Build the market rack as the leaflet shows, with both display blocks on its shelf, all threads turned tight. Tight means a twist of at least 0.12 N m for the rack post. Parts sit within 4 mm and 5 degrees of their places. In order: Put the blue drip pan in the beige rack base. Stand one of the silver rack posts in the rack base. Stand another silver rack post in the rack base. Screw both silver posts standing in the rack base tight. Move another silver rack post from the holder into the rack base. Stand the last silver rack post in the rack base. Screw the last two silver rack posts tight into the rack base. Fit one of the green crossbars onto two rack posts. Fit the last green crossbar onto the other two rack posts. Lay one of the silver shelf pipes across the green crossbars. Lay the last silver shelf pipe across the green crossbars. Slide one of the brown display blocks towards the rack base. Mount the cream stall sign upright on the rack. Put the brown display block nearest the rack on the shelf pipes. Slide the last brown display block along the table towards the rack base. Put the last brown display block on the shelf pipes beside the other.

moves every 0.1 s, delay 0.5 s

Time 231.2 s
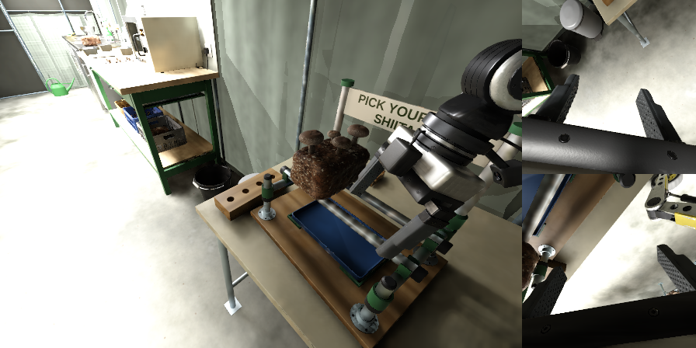C537 R541565307464593501497499400110e621539277 L399537321530583546493550414070e373524231

R501500500 L501500501 B499500521
B499500513
R501500500 L501500501
B495500501
B488500499
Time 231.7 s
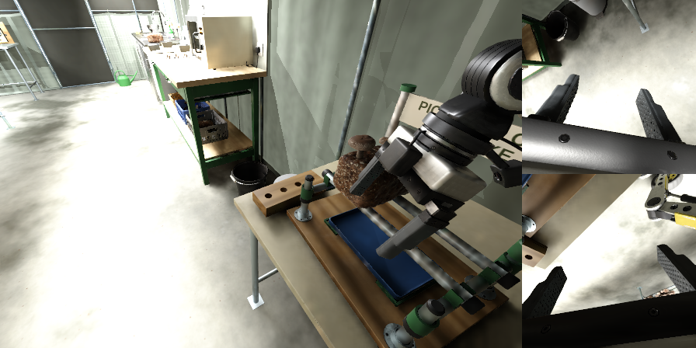C537 R541565307464593501496499400110e621539277 L399537321530583546493550414070e373524231

B481500500
B474500501
B467500501
B460500501
B454500501
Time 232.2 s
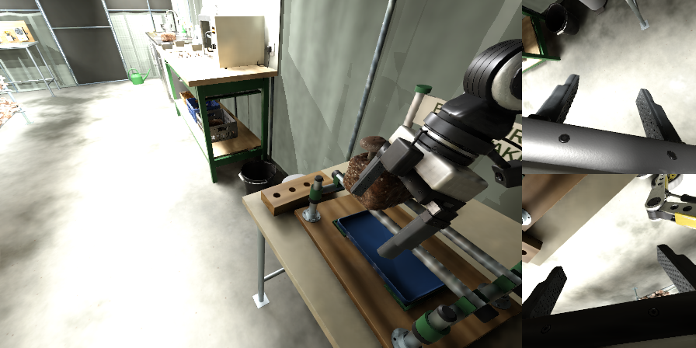C537 R541565307464593501496499400110e621539276 L399537321530584546493550414070e373523231

B448500501
B443500501
B439500502
B436500502
B432500502
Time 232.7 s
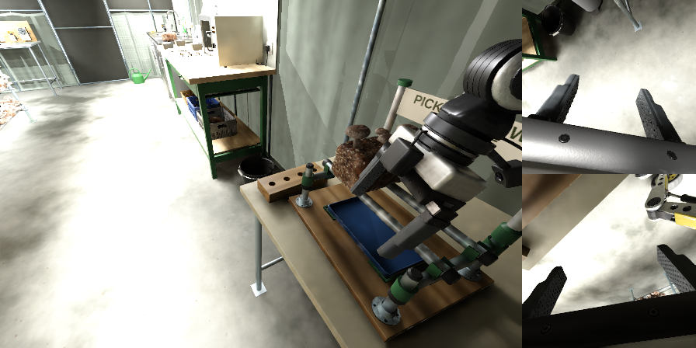C537 R541565307464593501496499400110e621539276 L399537321530584546493550414070e373524232

B430500501
B428500501
B427500502
B426500502
B427500502
